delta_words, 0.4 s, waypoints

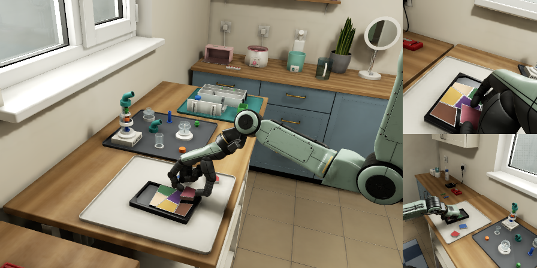R 3 591 759, -13 93 -35, -94 -1 34, 19, tips 23 30 129, 23 81 130, 8 54 76, -13 51 68. Camera 1450, 3 46 89, 100 -6 0

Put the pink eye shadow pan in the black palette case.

R right 4 down 1 near 3 tipaway 0 close 15t500506497i501492497m500500500r500499501
